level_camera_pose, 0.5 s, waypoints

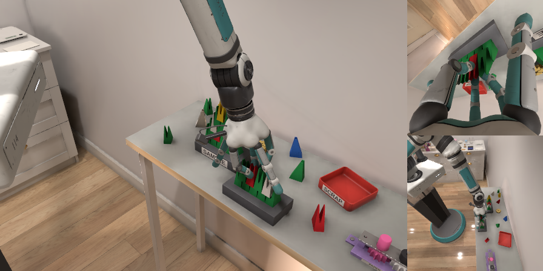R 110 552 639, 23 97 -8, 72 -11 69, 15, tips 0 -15 147, 99 -32 141, 8 13 147, -9 13 146, -97 -31 142. Base. Camera 652, -1 58 82, 100 2 0
R527638410523597492572489569015t500500500i500500500m500500500r500500500l500500500 B500500500

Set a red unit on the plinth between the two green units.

R527639410524597492571489570020t500496500i501500500m502503500r498503500l499500499 B499501500
